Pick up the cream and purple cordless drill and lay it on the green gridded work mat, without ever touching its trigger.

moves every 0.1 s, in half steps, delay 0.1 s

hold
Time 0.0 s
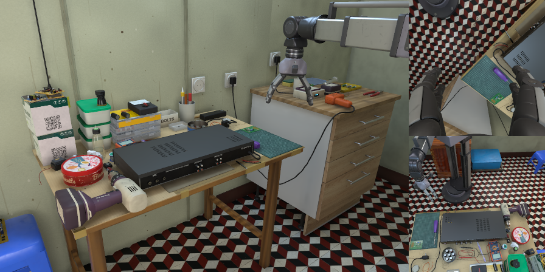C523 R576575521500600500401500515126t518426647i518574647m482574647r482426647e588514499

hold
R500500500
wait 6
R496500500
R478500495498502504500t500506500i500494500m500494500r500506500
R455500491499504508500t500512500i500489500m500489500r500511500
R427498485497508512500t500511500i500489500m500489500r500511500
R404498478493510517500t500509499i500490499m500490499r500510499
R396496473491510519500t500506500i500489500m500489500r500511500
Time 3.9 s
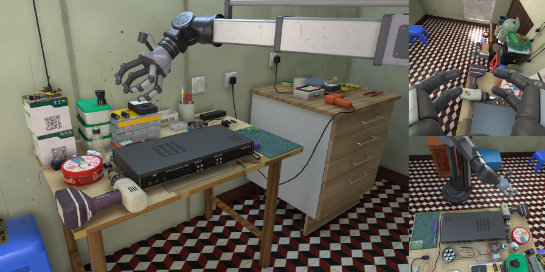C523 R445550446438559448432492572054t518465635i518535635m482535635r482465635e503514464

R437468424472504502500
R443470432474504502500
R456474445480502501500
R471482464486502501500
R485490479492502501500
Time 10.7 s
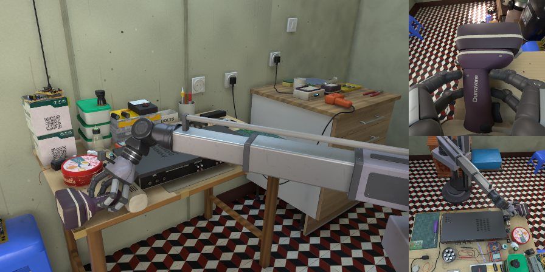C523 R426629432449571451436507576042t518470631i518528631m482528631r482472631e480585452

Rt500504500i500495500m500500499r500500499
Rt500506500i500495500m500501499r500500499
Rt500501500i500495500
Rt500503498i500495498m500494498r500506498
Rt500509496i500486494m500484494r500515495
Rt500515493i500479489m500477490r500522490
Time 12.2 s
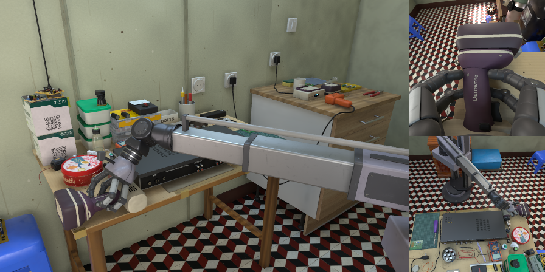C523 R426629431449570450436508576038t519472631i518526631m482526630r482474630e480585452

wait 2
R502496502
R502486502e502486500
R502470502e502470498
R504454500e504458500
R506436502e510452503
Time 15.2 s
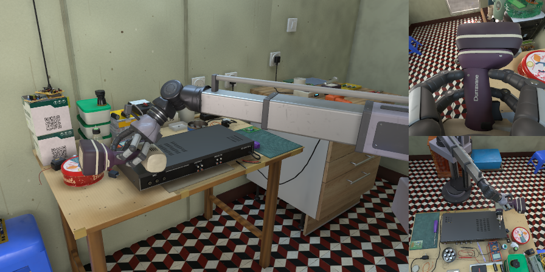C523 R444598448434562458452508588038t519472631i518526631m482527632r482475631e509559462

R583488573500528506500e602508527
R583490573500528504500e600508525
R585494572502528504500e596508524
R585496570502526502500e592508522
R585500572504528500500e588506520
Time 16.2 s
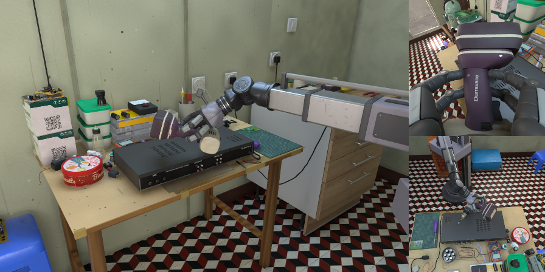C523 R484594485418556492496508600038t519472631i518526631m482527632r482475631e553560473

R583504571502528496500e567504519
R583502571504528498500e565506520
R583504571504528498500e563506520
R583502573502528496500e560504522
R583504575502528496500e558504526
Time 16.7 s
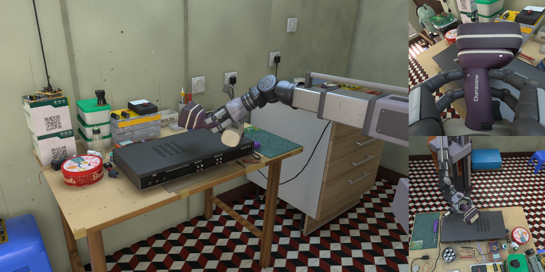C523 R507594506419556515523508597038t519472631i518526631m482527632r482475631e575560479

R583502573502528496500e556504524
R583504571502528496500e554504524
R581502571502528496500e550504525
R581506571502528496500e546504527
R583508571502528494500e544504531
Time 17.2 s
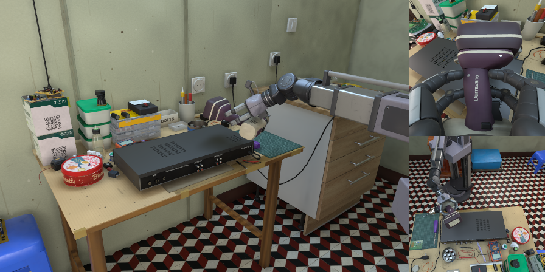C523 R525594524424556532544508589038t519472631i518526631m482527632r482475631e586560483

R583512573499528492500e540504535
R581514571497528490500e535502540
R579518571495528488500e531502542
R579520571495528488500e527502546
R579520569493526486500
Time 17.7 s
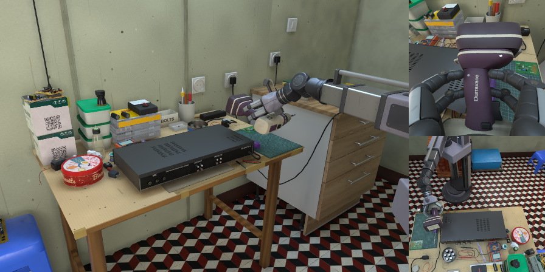C523 R547597544436560548565508576038t519472631i518526631m482527632r482475631e598560492

R575522565491526487500
R568520560491524489500t500515493i500475485m500476486r500520490
R553518547493518490500
R538514531495512490500
R525508520497508492500
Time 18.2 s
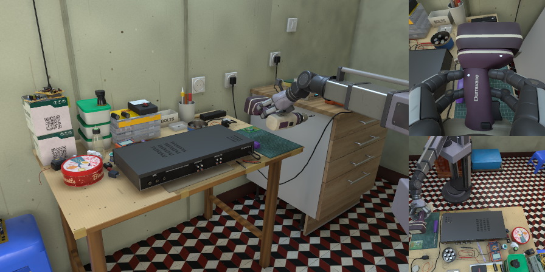C523 R566602561452568556580508559038t519472630i518526631m482527632r482474631e605560504

R513504507498504494500
hold
hold
R500504496498500496500
hold
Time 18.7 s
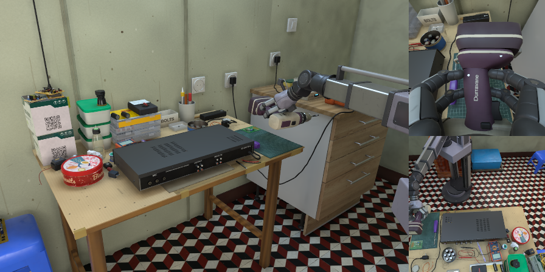C523 R568602564455569556582507557038t519472630i518526631m482527632r482474631e605560506

R502502498498500494500
Re496504504
R502502498498500496500e498506502
Re498508502
Re498508500
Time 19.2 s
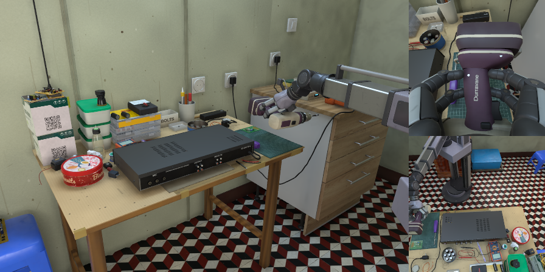C523 R568603564456570555582507557038t519472630i518526631m482527632r482474631e605559506

R502502496e502510498
R502512496e502520496
R502528498e500528498
R502546498e496538502
R502552498e498546502
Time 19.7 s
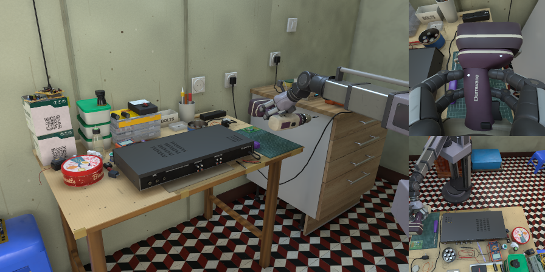C523 R568606564456571555582507557038t519472630i518526631m482527632r482474631e605564506

R502556496e498548502
R502552498e498548500
R502550498e498546500
R502550496e498546500
R502552496e498546500
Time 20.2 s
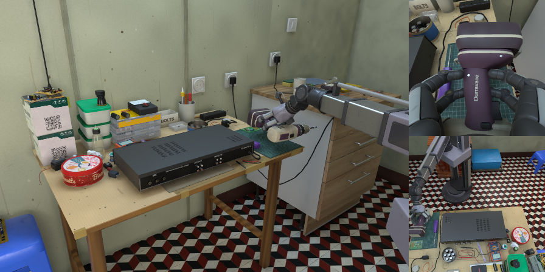C523 R568619564456571555582507557038t519472630i518526631m482527632r482474631e605577506

R502550496t499515494m501476485r501520490e498546500
R502542498e502548498
R502526498e504534498
Re498518500
Re498508500
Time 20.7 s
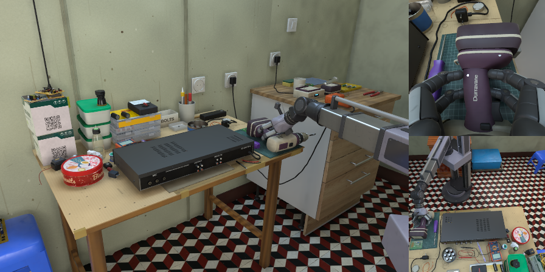C523 R568628564455570556582507557038t518471631i518525631m482526630r482474631e605585506

Rm501478487r501520491e498506500
Re498508500
Re498508500
Re500508500
Re500508500
R502494500498500496500
Re500500500
Re500504498
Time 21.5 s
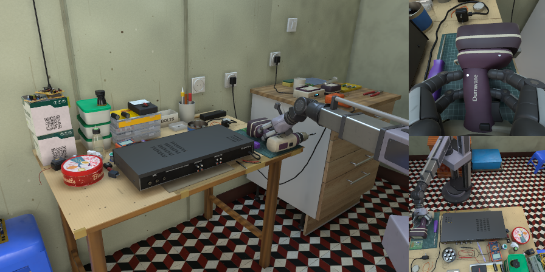C523 R568628564456571555582507557038t518471631i518525630m482526630r482474631e605584507

Re500512496
Re500512496
Re500512498
R500508498502500500500t501509496i500486493m500487494r500513495e500512498
Rt500501500i500498500m500498500r500502500
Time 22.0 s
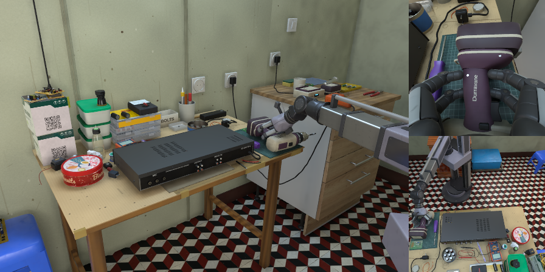C523 R568627564455570556582507557038t518471631i518525630m482526631r482474631e605584506

Rt500499500i500501500m500501500r500499500
Rt500498500i500502500m500501500r500499500
Rt500497500i500503500m500501499r500499500
Rt500496500i500503500m500502499r500498500
Rt500494504i500508504m500508504r500491504
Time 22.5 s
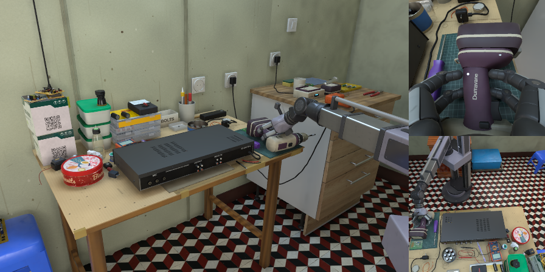C523 R568628564456570556582506557042t518469631i518527631m482529631r482471632e605585506

Ri500508505m500508505r500492504
Rr500495503
Rm500502502
Rt500501501
hold
Rt500500501m500499500
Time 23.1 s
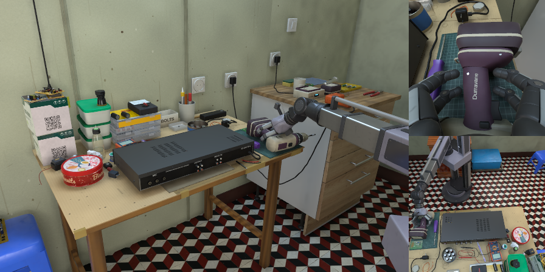C523 R568628564456570556582506557055t518464635i518535636m482537636r482464636e605585506

hold
hold
R500496500
R500486500e500486500
R500470500e500472500
R500456500e502460498
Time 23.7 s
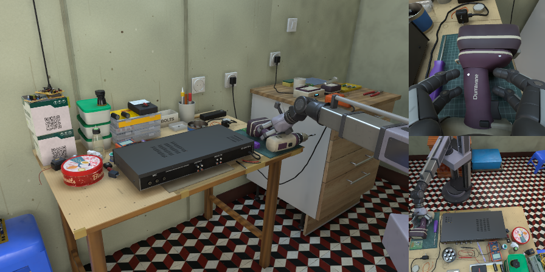C523 R568625564456570556582506557055t518464636i518536636m482536636r482464636e605582506

R500444500e504454496
R500438500e506452494
R500442500498500500500e504454496
R500448500e502454500
R500448500e500454500
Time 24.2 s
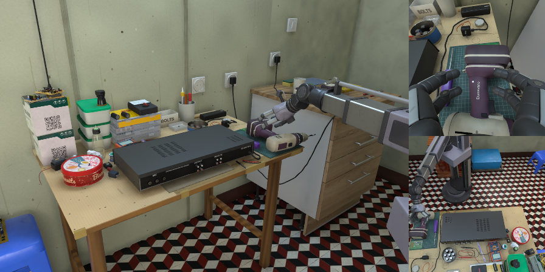C523 R568613564455569557582507557055t518464636i518536636m482536636r482464636e605572506

R500448500e500454498
R500454500e498454502
R500468500e496464504
hold
hold
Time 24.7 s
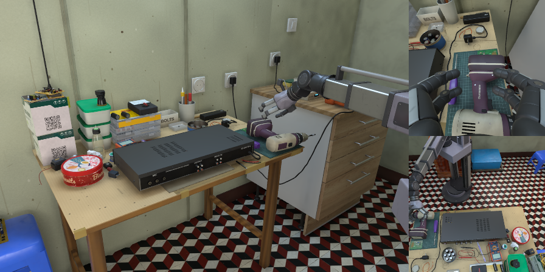C523 R568603564455570556582507557055t518464636i518536636m482536636r482464636e605559506

hold
hold
hold
hold
hold
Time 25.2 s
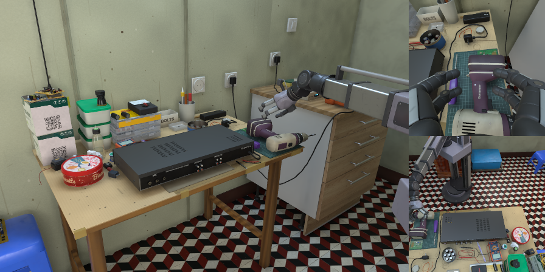C523 R568603564455570556582507557055t518464636i518536636m482536636r482464636e605560506

hold
hold
hold
hold
hold
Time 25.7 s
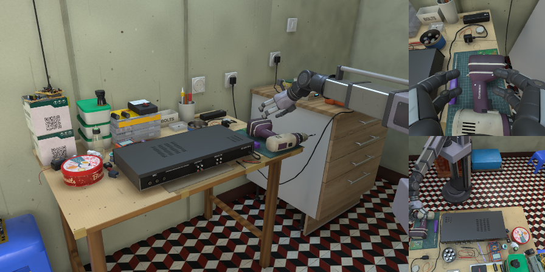C523 R568603564455570556582507557055t518464636i518536636m482536636r482464636e605560506

done
